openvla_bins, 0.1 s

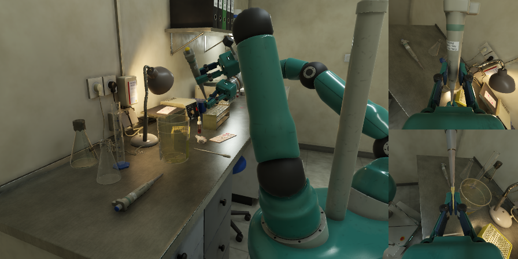R 54 -98 1011, -68 58 -45, -73 -44 53, 2. L 16 -178 892, -93 37 7, -26 -76 60, 22. Camera 1343, -1 -95 -30

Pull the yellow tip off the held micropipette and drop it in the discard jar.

128 129 129 128 128 128 1 128 128 128 128 128 128 0
